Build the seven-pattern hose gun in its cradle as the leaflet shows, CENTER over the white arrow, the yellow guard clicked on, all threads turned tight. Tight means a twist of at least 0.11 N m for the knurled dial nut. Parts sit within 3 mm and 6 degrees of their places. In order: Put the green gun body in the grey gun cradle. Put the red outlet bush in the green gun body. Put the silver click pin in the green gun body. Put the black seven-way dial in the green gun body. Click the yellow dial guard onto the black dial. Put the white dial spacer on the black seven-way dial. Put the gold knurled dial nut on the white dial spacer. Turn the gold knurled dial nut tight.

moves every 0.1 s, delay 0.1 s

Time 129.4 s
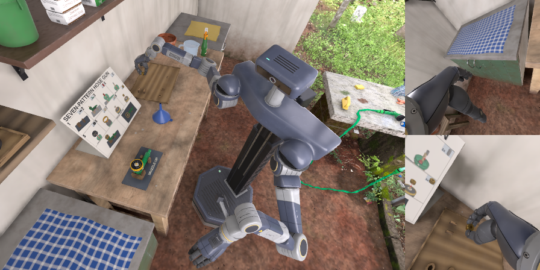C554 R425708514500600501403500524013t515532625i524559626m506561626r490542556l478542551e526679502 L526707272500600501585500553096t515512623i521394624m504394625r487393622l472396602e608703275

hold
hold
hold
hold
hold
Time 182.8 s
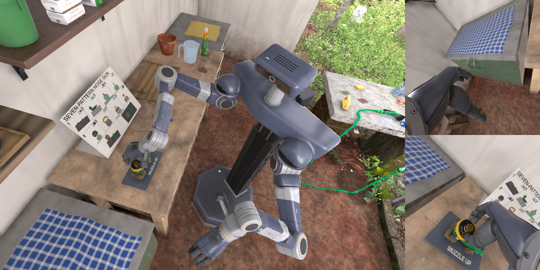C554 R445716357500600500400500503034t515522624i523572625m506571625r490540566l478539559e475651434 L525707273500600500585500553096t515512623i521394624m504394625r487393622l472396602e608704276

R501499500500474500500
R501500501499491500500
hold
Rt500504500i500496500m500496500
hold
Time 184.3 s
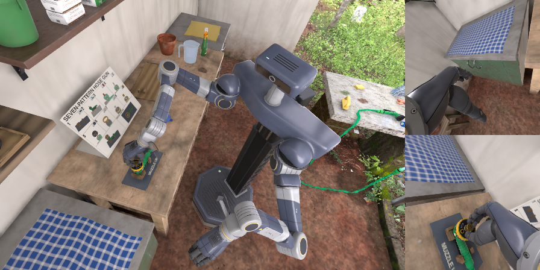C554 R445716357500600500407500463016t515528625i524560626m506558626r490540566l478539559e476652445 L525707273500600500585500553096t515512623i521394624m504394625r487393622l472396602e608704276

Rt502523492i498491496m499491495
Rr500500497l501500497
Ri498490497r500500497
Rt503520493m500491496r500500497l500501498
Rr500500497l500500498
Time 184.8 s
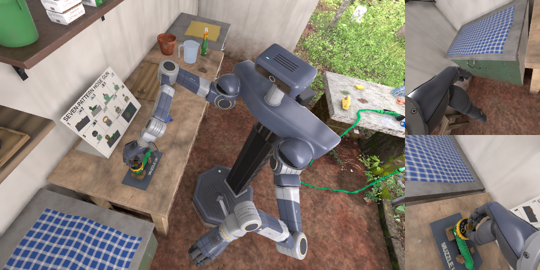C554 R445716357500600500407500463012t514532624i523561625m505558625r490540562l479539555e476652445 L525707273500600500585500553096t515512623i521394624m504394625r487393622l472396602e608704276

R500499500500502500500
R500499501500514500500r500501497l500501498
R501499501500528500500e496495473
R501499501500533500500
R501499501500534500500t506520494r500501498l500501499e497498465
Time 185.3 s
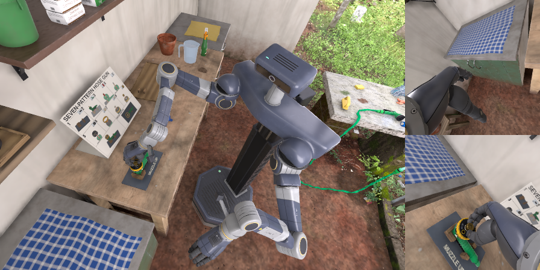C554 R445716357500600500401500490011t511533623i523560625m506559625r490541558l479541552e475651440 L525707273500600500585500553096t515512623i521394624m504394625r487393622l472396602e608704276

R501499501500535500500
R501499502501534500500t511519494m500489495r500501499l500501499
R501499502501534500500e500506466
R502500502500532500500t513519494r499502499
R502500502500520500500
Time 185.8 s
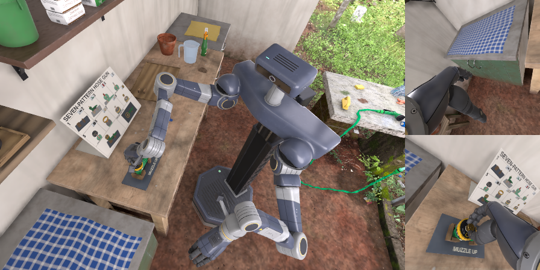C554 R445716357500600500415500552011t510533624i524560625m507558625r490542556l478542551e475652422 L525707273500600500585500553096t515512623i521394624m504394625r487393622l472396602e608704276

Rt510519493i498489496m499494497
hold
Ri497487495m499497498
Rt509516494i497487495m500497499
Rt504507498i499494498m500499500
Rt500499500i501500500m500501500
Rt500498500i500501500m500502500
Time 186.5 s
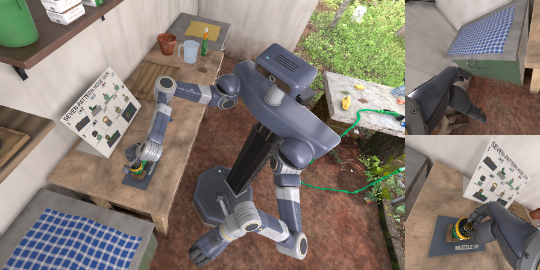C554 R445716357500600500421500561008t512535623i524562626m506554623r490543556l478542551e475654418 L525707273500600500585500553096t515512623i521394624m504394625r487393622l472396602e608704276

Rt500497500i499503500m500503500
Rt501496500i499504500m500504500
Rt502490501i500509500m500514501r500499502l500499501
Ri500506500m501517502r500498506l501498505
Rt502494501m501512502r500499504l500499504
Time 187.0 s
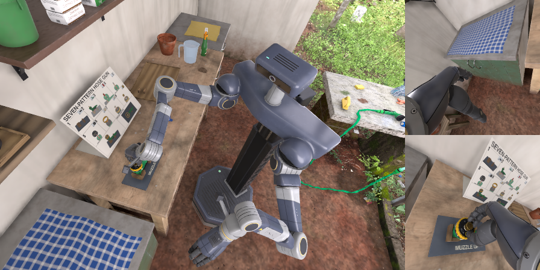C554 R445716357500600500421500561021t513529624i524568626m506561624r490543556l478542551e475654418 L525707273500600500585500553096t515512623i521394624m504394625r487393622l472396602e608704276

Rm500503501r501497504l501498504
Rt501499500r501498504l501498503
Rl501499504
hold
Rr499500502
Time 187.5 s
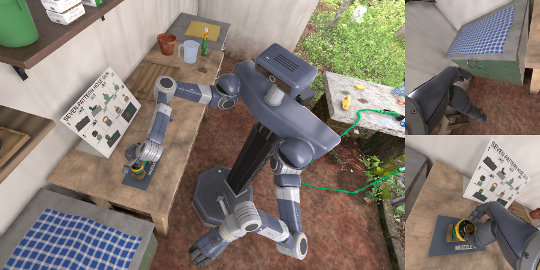C554 R445716357500600500421500561034t515523624i524572626m506572625r491540564l479538558e475654418 L525707273500600500585500553096t515512623i521394624m504394625r487393622l472396602e608704276

hold
Rr500501501
R500500501500486500500r500501501e500495510
R500500501500468500500
R500499501500458500500e500492538
R501498501499455500500
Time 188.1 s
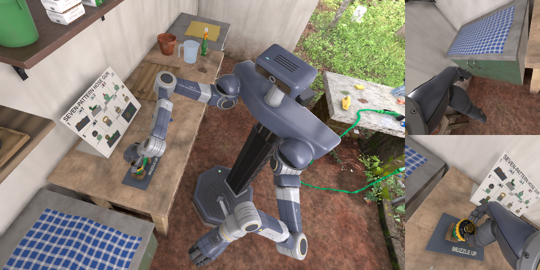C554 R445716357500600500406500533034t515522624i524572626m506571625r490540566l479539559e475652423 L525707273500600500585500553096t515512623i521394624m504394625r487393622l472396602e608704276

R501499501499454500500e503500544
R500500500499455500500
R500499500499469500500
R501499501499487500500
R501499500
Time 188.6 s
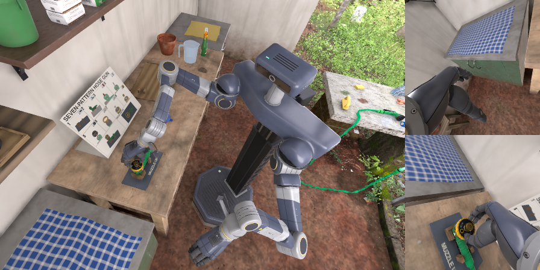C554 R445716357500600500407500463034t515522624i524572626m506571625r490540566l479539559e475652445 L525707274500600500585500553096t515512623i521394624m504394625r487393622l472396602e608704276

Rt500502500i500497500m500498500
Rt500505500i500493500m500495500
Rm500495500
Rt500505500i500493500m500495500
Rt500504500i500493500m500495500
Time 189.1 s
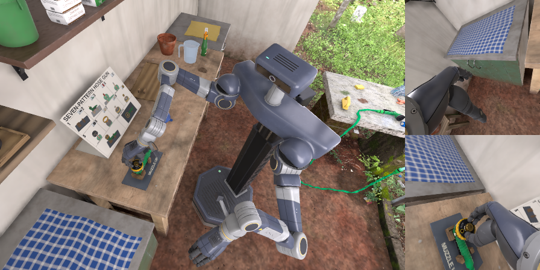C554 R445716357500600500407500462024t515527624i524565626m506567625r490540566l479539559e475653446 L525707273500600500585500553096t515512623i521394624m504394625r487393622l472396602e608704276

Rt500504500i500493500m500495500
Rt500504500i500493499m500495500
Rt500499500i499498499m500495500
Rm500495500
Rm500495499
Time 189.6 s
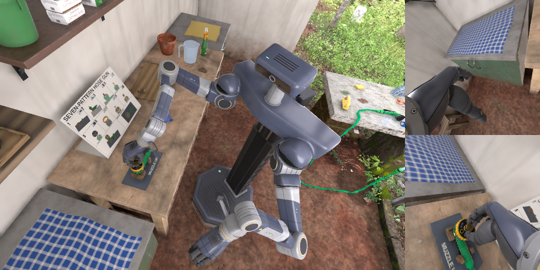C554 R445716357500600500407500463016t515528625i524560626m506559626r490540566l479539559e475653446 L525707273500600500585500553096t515512623i521394624m504394625r487393622l472396602e608704276

Rm500495500
Rt500504499i500498499m500499499
Rt501513497i499494498m500497498r500500498l500500499
Rt502520494i499491497m500493496r500500497l500500497
Rt503523492i498489496m499490495r500500497l501500497
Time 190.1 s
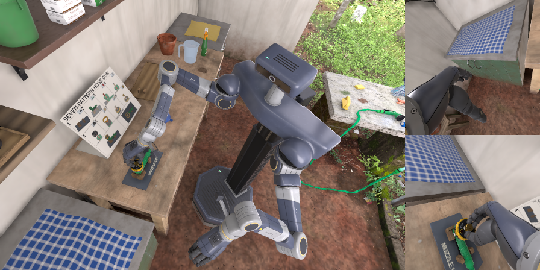C554 R445716357500600500407500463012t515530624i524559625m506556625r490540565l479539559e475653446 L525707273500600500585500553096t515512623i521394624m504394625r487393622l472396602e608704276

Rt503521493r500500497l501501497
Ri497488495r500500497
Ri497486495m500496498r500500497l500500498
Rr500500497l500500498
Rt502518494i498487495
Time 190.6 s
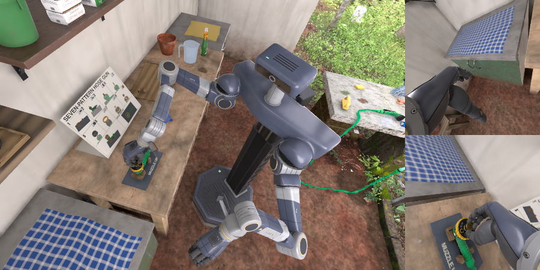C554 R445716357500600500407500463009t515532624i524560626m505552623r490540560l479540554e475653446 L525707273500600500585500553096t515512623i521394624m504394625r487393622l472396602e608704276

Rt501508498i499494498m500498499r500501500
Rt500499500i499500500m499500500r500500502l500500501
Rt500498500i499502500m500502500
Rt500497500i499503500m500503500
Rt500497500i500504500m500504500
Rt500492500i500509500m500516501r500500502l500500502
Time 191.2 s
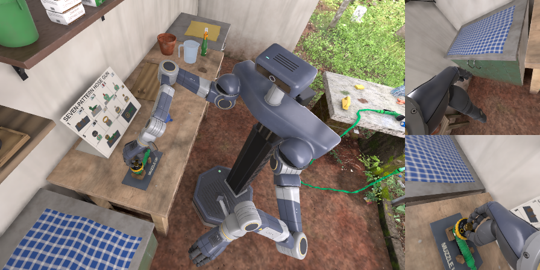C554 R445716357500600500407500463014t515529624i524562626m505554623r490540561l478540555e475653446 L525707273500600500585500553096t515512623i521394624m504394625r487393622l472396602e608704276

Rt500488500i500513500m501525501l500499503
Rt500491500m501518501r500500502l501499504
Rm501507500r500500502l500500502
Rm501500500r500500502l500500502
Rr500500502
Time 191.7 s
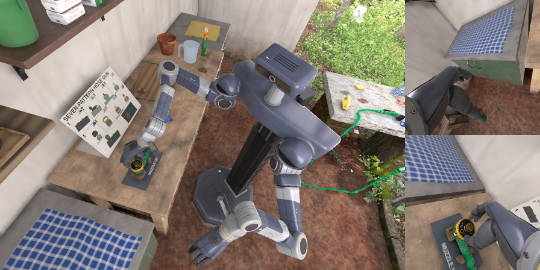C554 R445716357500600500407500463044t514517624i524576626m506577625r490540564l478539558e475653446 L525707273500600500585500553096t515512623i521394624m504394625r487393622l472396602e608704276

hold
Rm500500501
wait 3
R501500500t501504501i500495500m500495500
Rt501505501i500494500m500494500
R500499500t500505500i500494500m500494500
Rt500506500i500494500m500494500
Rt500506500i500494500m500494500
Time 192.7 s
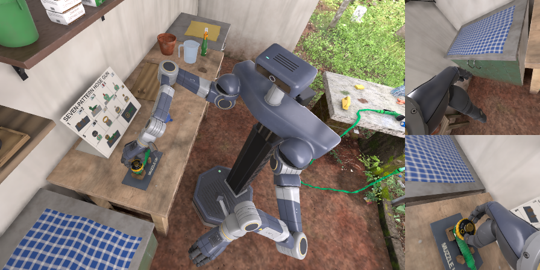C554 R445716356500600500407500463034t515521625i524571626m506571626r490540565l478539560e475653445 L525707273500600500585500553096t515512623i521394624m504394625r487393622l472396602e608704276

Rt500505500i500494500m500494500
Rt500506500i500494500m500494500
Rt500506500i500494500m500494500
Rt500506500i500493500m500494500
Rt500500499i500497499m500494499
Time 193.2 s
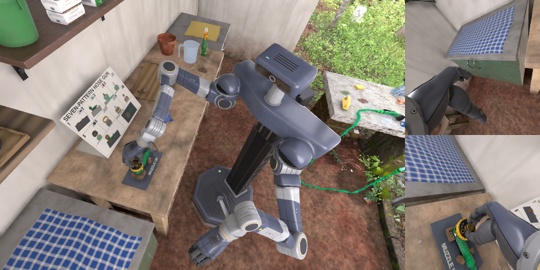C554 R445716356500600500407500463016t515530625i524562626m506561626r490540565l478539560e475653445 L525707273500600500585500553096t515512623i521394624m504394625r487393622l472396602e608704276

Rt500504499i499497499m500498499
R501500501t501513496i499494498m500497498r500500499l501500499
Rt502522493i498491497m499494496r500500497l501500497
Rt503526491i498488496m499490495
Rt503524492r500500497l501500497
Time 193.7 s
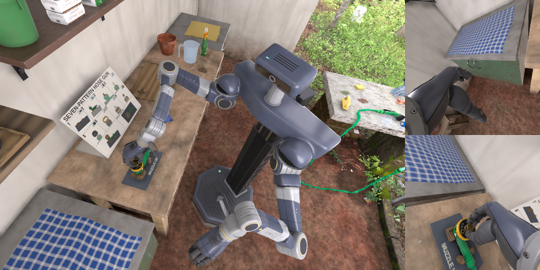C554 R445716356500600500407500463013t514531624i524560626m506558625r490540564l479539558e475653445 L525707273500600500585500553096t515512623i521394624m504394625r487393622l472396602e608704276

Ri497487495r500500497l501501497
hold
Rr500500497l500500498
Rl500500498
R501499501500502500500
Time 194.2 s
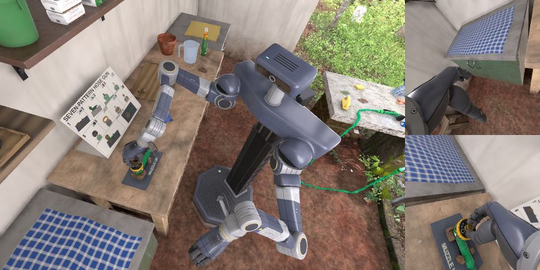C554 R445716356500600499407500463012t514532624i523560626m506558625r491540560l479540554e475653445 L525707273500600500585500553096t515512623i521394624m504394625r487393622l472396602e608704276

R501499501500514500500r499501498l500501498e498495483
R500499501501528500500
R501499500500533500500e496496466
R501499501500534500500t507522492r500502499l500501499
R501499502500534500500
